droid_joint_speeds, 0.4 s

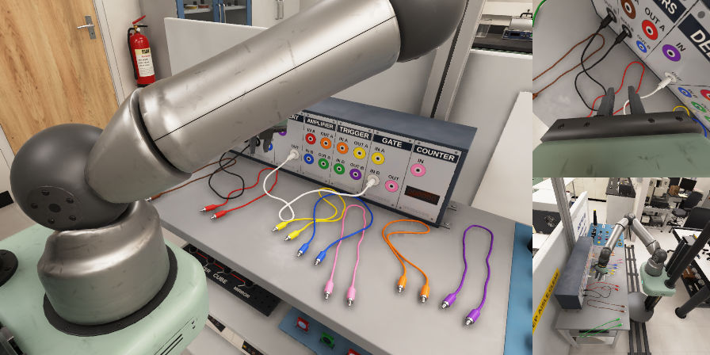R joints -130 -63 -104 123 -82 44 20, 512 114 935, 24 29 -93, 77 -64 0, 24. Torso joints 571. Base. Camera -78 -336 1306, 69 50 -53, 59 -81 1

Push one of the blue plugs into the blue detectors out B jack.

[0.43, -0.25, 0.10, -0.11, 0.80, 0.38, -2.50, 0.78, 0.001, 0.000, 0.000, 0.000]
